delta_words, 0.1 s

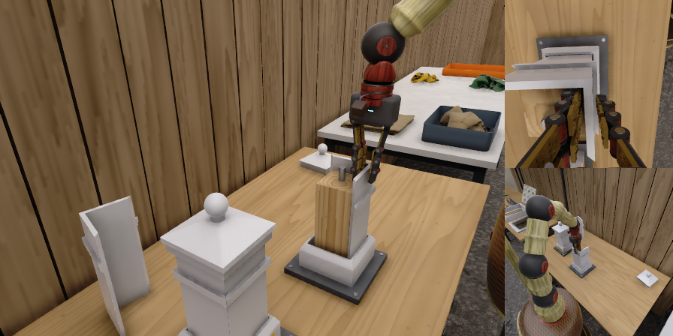R 240 370 746, -4 100 -1, 80 2 -60, 18. Base. Camera 1388, -2 42 91, 100 5 0

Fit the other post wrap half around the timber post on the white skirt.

R right 0 open 6
